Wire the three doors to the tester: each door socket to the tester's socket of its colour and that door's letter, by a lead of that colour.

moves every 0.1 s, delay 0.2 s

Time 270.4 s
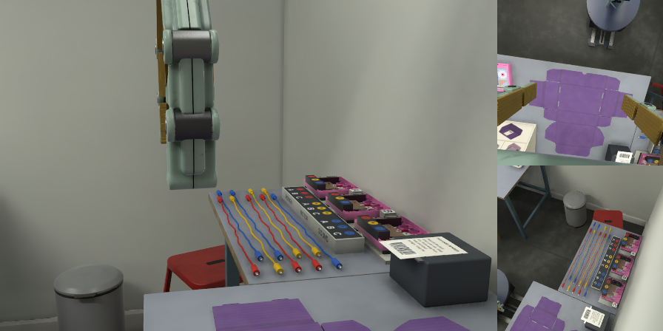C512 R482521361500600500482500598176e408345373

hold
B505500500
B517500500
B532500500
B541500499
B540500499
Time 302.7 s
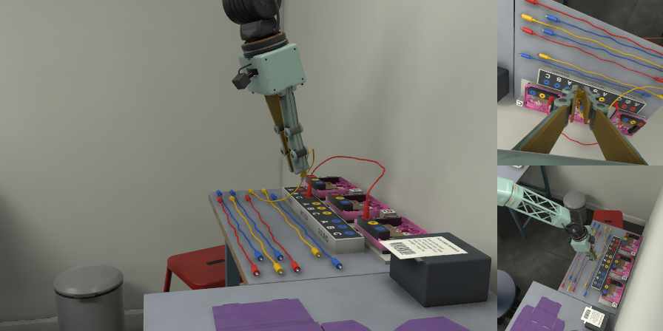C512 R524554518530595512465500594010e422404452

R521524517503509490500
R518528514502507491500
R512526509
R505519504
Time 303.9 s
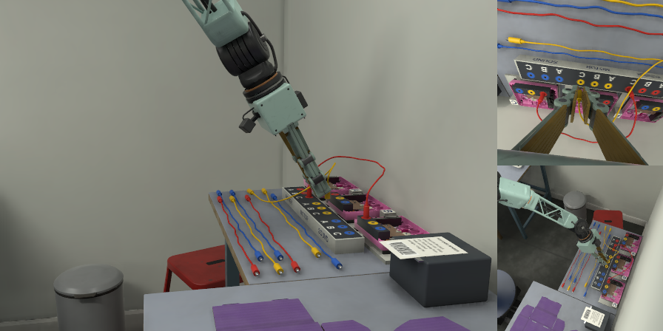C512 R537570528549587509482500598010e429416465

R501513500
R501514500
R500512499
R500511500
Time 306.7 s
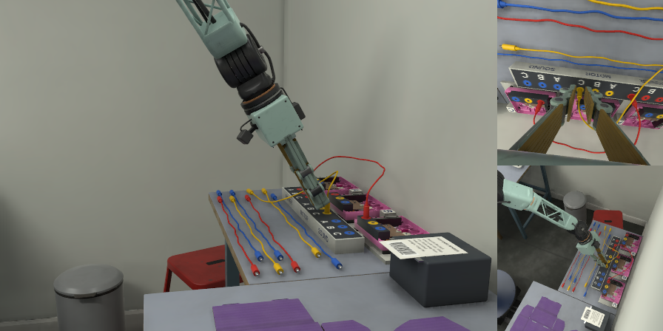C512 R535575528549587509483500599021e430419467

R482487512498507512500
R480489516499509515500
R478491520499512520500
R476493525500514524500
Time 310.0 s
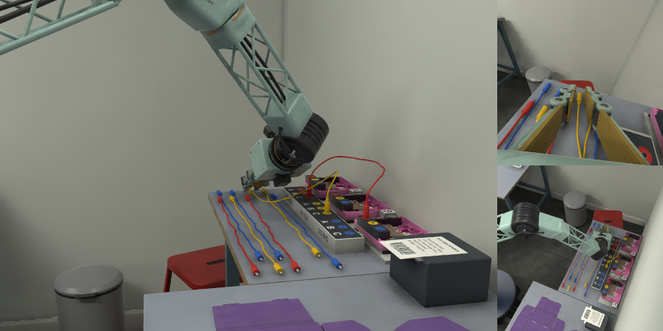C512 R501586593469550581593500536021e458461475

hold
hold
R500501500500500499479
hold
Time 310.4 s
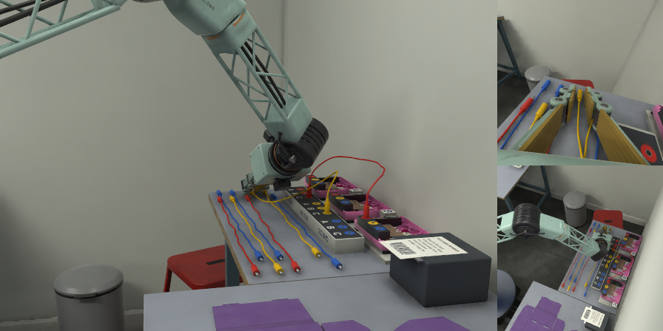C512 R501588593469550581593500536021e459462476

hold
hold
hold
hold
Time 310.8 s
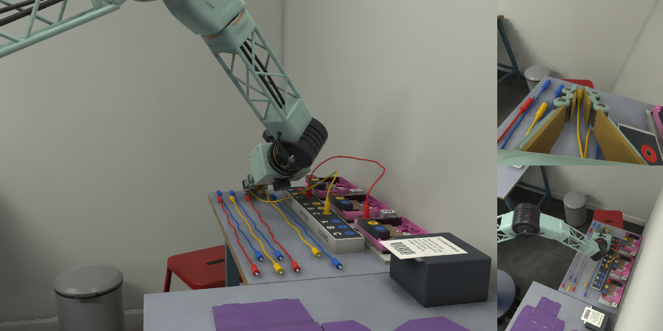C512 R501588593470550581593499536011e459462476

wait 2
R501496500
R501491499499500500500
R500481497496498499500
R500471495492496497500
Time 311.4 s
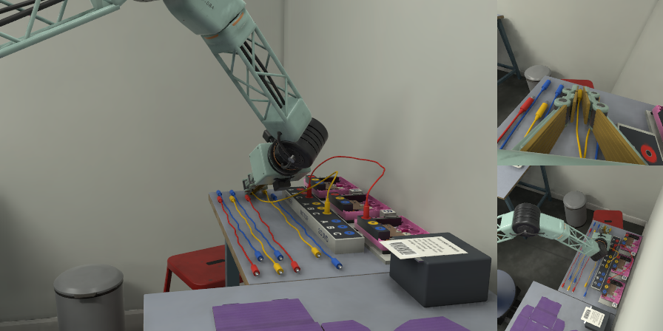C512 R501588593470550581593499536010e459462476

R499460491486493494500
R498454488481491491500
R497452487478489489500
R498454487476489488500
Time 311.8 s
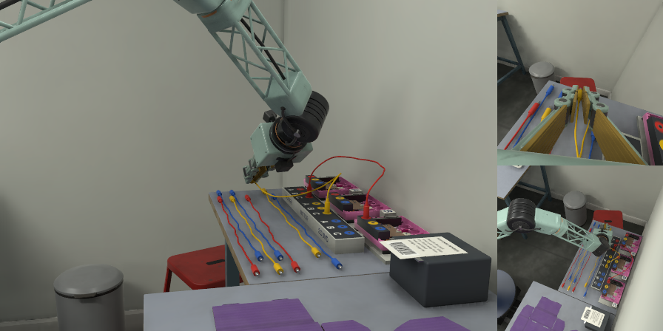C512 R501577590468558575592499540010e454453474

R499456486476488486500
R502457482476486484500
R508460476477484484500
R516467471479483484500
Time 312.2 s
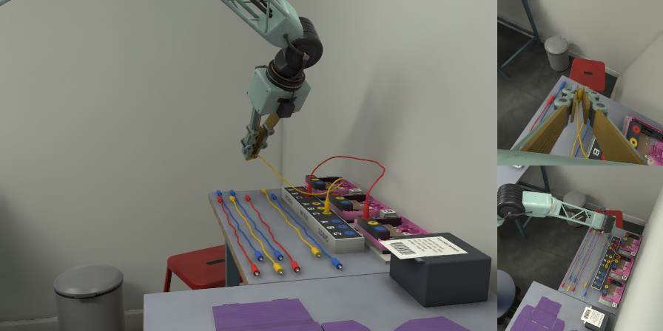C512 R500558585470582549585499553010e443439476

R524477466481481484500
R530484462484479485500
R534487459486478485500
R535488456487478484500
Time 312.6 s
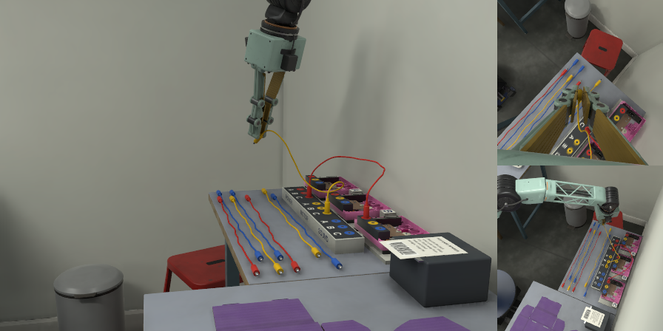C512 R506544573483597519569498572010e436435480

R535488456489479482500
R535488456490479481500
R535488454492478480500
R535490453493479480500
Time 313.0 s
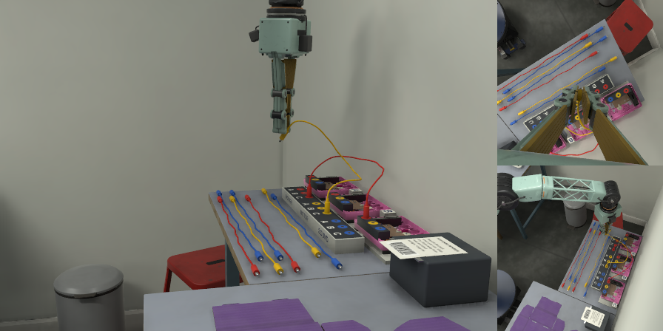C512 R520539556500600501544499590010e434431477

R533494453495480481500
R531501453497483484500
R528511452498485487500
R526519451499487489500
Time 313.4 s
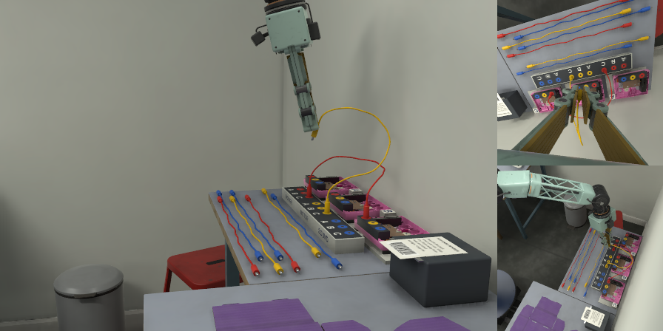C512 R534536537526597497516499599010e427417467

R524526452499489491500
R523528452500490492500
R522530454500491493500
R520533457500491494500
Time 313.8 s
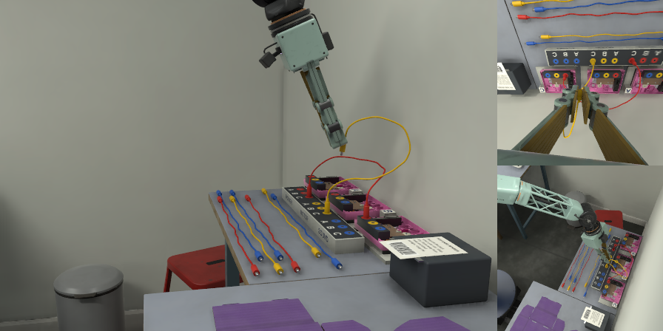C512 R545543518541591502496500600010e427409455

R517534466500493495500
R513535475500495496500
R508530486
R504522494
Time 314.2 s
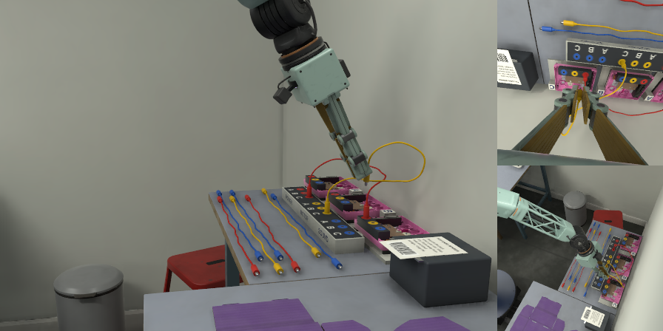C512 R553555501548587508484500599010e433409447

R501513498
hold
hold
hold
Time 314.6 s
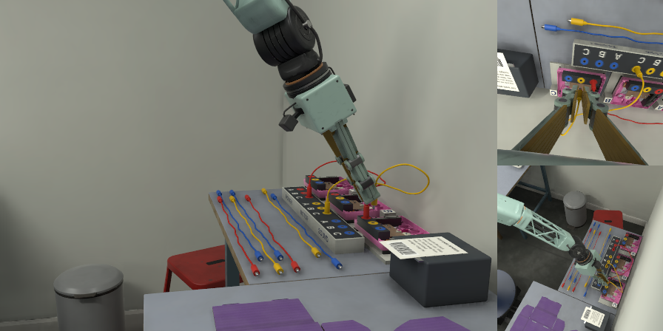C512 R555565497549587509482500598010e437413446

hold
R500501500
R500504500
R500508500501500499500
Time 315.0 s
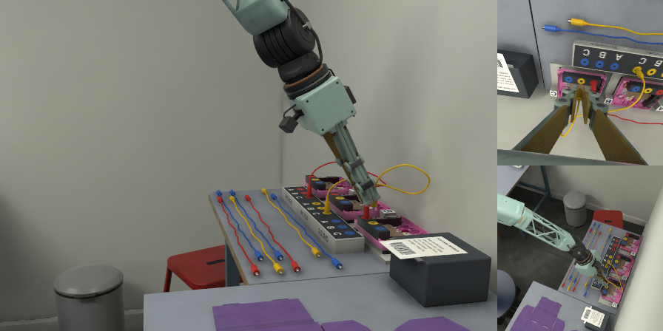C512 R555565497549587509482501598010e438413447

R500513500
R499515500
R499514500
R500511500
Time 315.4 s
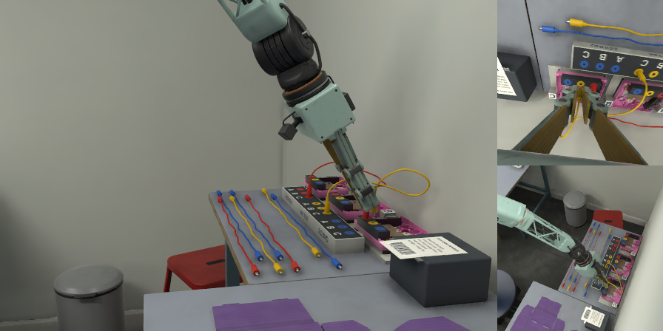C512 R555569497550586509482500598010e439414447

R500509500
R500510500
R500510500
R500510500
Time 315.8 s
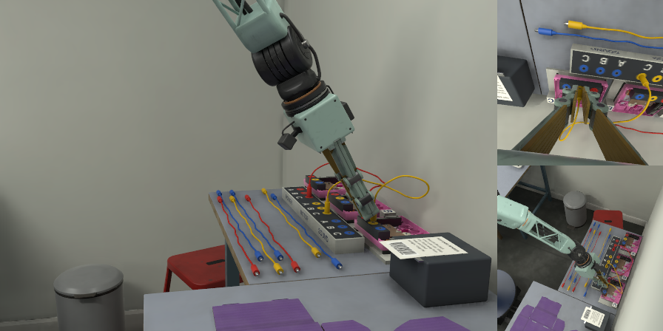C512 R555573497550586509482500598010e440416448

R500509500
hold
hold
hold
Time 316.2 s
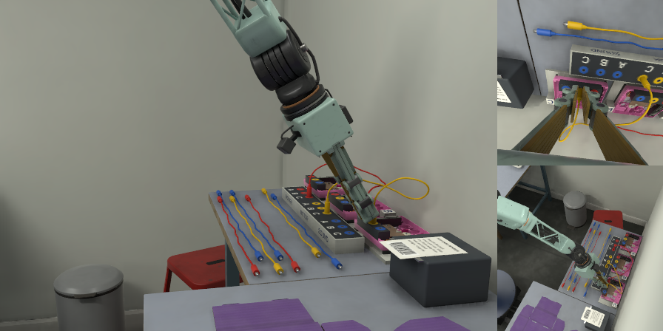C512 R555574497551585509482500598010e441417449

R500502500
R500499500
R500498500
hold
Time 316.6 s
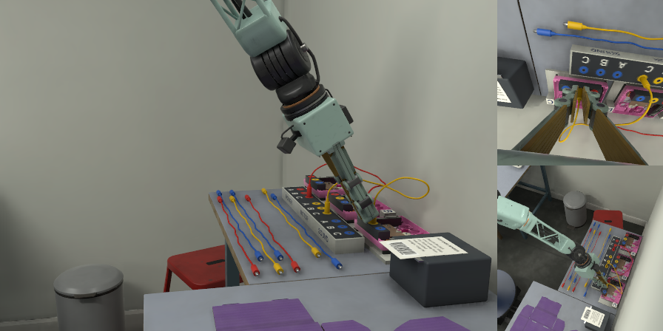C512 R555574497550586509482500598010e441417449

hold
R500498500500500501514
R500498500500500501510
hold
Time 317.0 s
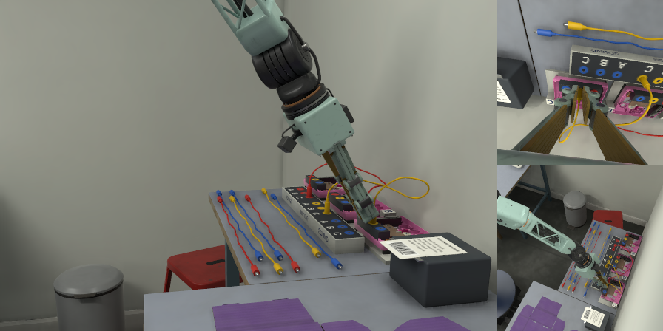C512 R555574497550586509482500598010e441417448

hold
R500500500
R498497500
R496493500
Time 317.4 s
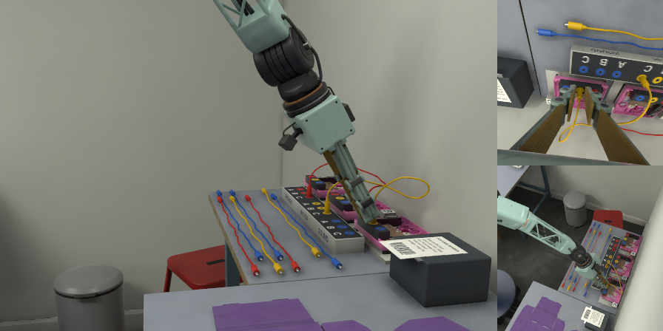C512 R555574497549587509482500598020e441417448

R490487500500501501500
R484483503499503504500
R476482509498506508500
R470484515498509513500
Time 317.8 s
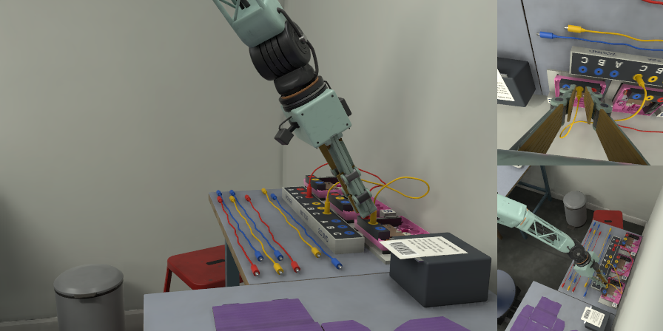C512 R552570497549587509483500599020e439415448

R462489522498513519500
R456492528499516524500
R454495534500518527500
R456496535502519528500
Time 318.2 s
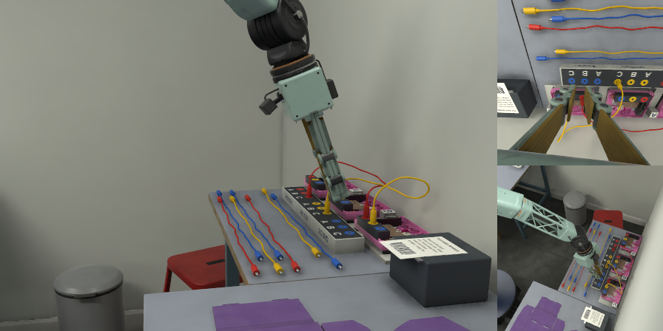C512 R539564504532595501498499600020e433412451

R462499538505520527500
R468502539506521526500
R475504542508522524500
R480506544510523523500
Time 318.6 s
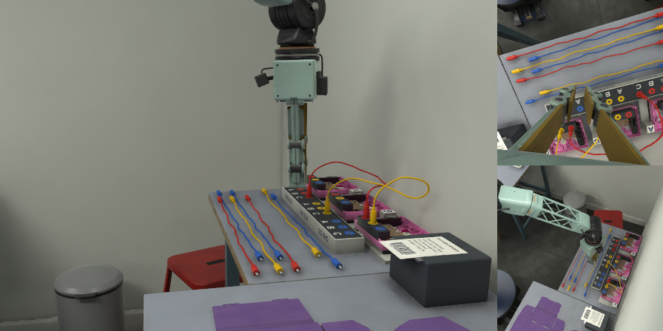C512 R522562519498600501526500597020e437419458

R482507544512524522500
R483509544514524520500
R482508543516525519500
R481507542518525518500
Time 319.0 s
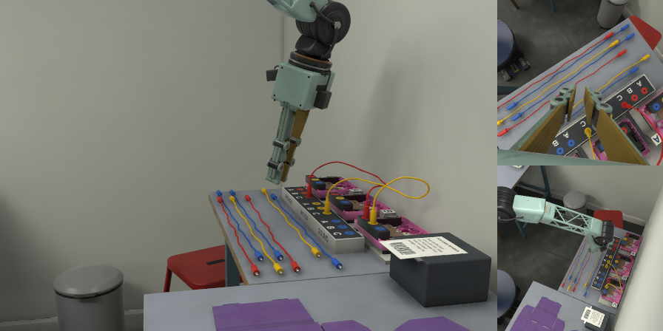C512 R514564537473595517556501583020e447432463

R481509542520525516500
R482509541521525514500
R484510538520524511500
R486513535519522509500
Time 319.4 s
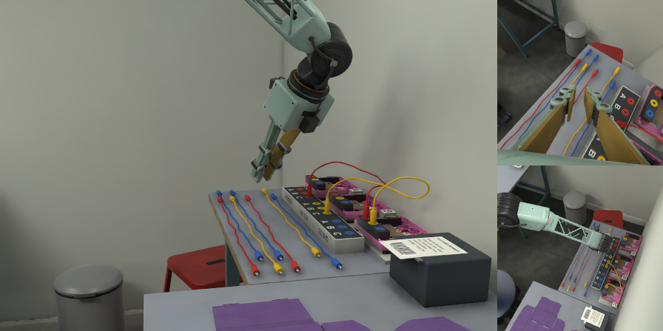C512 R506568554464581547580501560020e451437461

R488516532517520507500
R491519530516519506500
R493518527514517504500
R495516520511514503500
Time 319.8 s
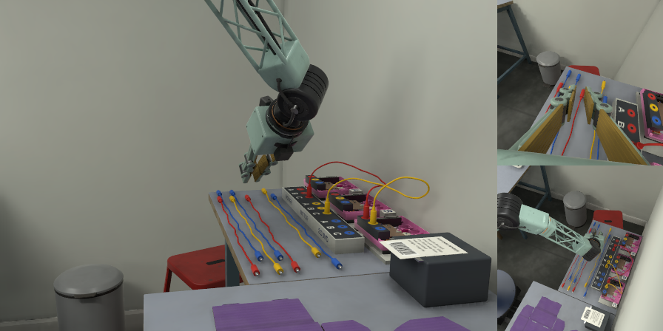C512 R500573569473562573594500534020e452437461

R497511513508510501500
hold
R500503502
hold
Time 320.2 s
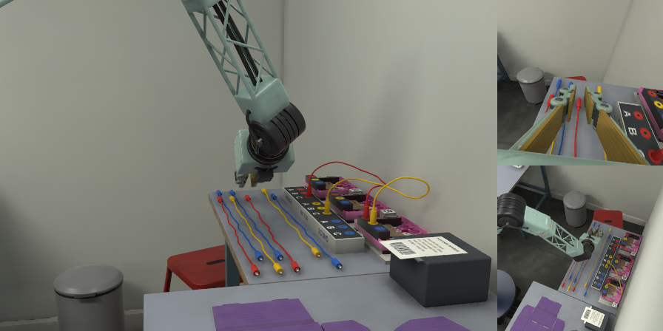C512 R498579576485551585598500518020e452441465

hold
hold
hold
R500506500
R501512500
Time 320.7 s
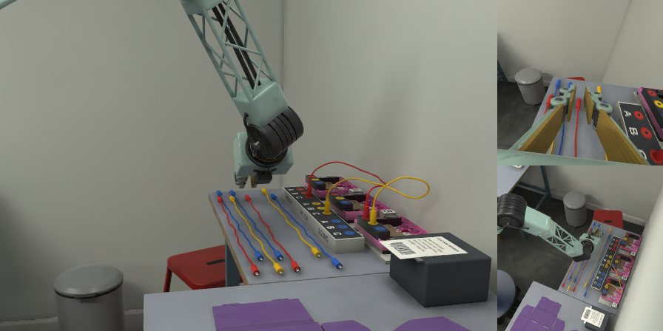C512 R498579576485551585598500517020e452441466

R501518500500500501500
R501518500
R501515500
R500510500501500500500
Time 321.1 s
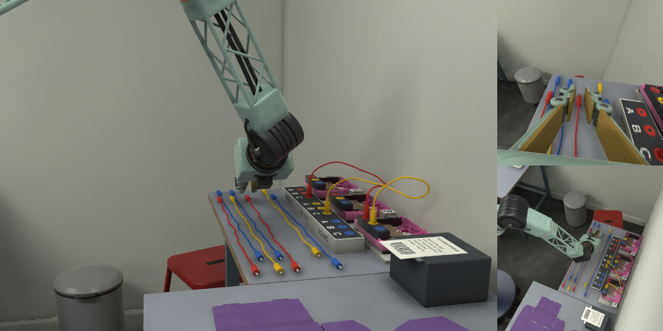C512 R499583577485551585598500518020e454444467

R500504500
hold
hold
R500500500499500500480
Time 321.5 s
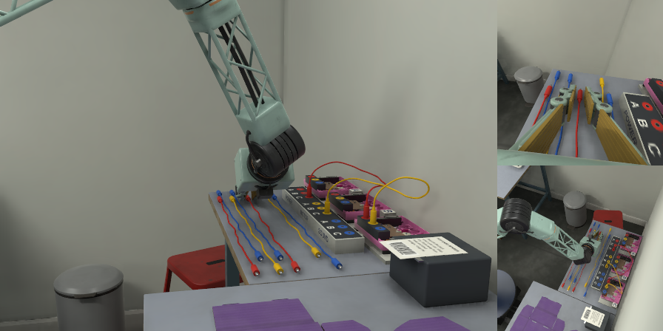C512 R499588576484550585598500518020e456448468

hold
hold
hold
hold
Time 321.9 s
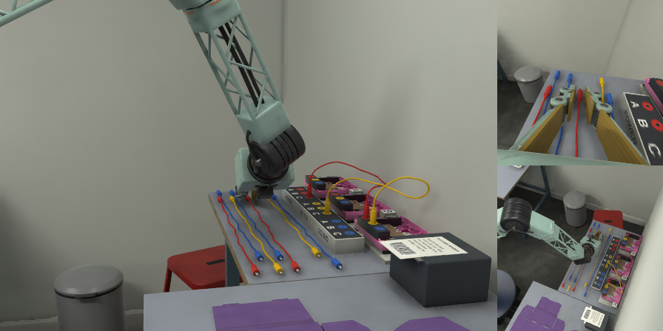C512 R499588577484550585598500518019e456448468

hold
hold
hold
R500496499
R500490499500499500500
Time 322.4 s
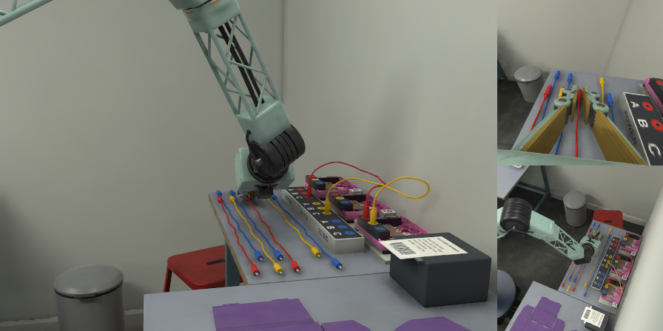C512 R499588577484550585598500518010e456448468

R499480500497497499500
R496473501492494498500
R493467503487491497500
R491465505483489496500
